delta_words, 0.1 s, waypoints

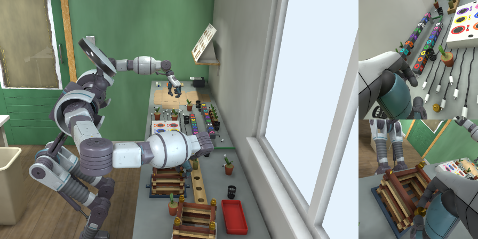R 42 855 1215, 2 100 1, -54 0 84, 9, tips 24 37 133, 26 76 136, 9 55 82. L -9 846 2235, 0 100 -1, -74 1 67, 14, tips 24 -34 133, 26 -83 135, 9 -54 93. Base. Camera 976, 1 42 91, 100 -3 0

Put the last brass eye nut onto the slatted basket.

R up 1 close 9t500503499i501497498m500500500 L right 0 tipaway 0 open 1t500501501i500500500m500500500 B500500500
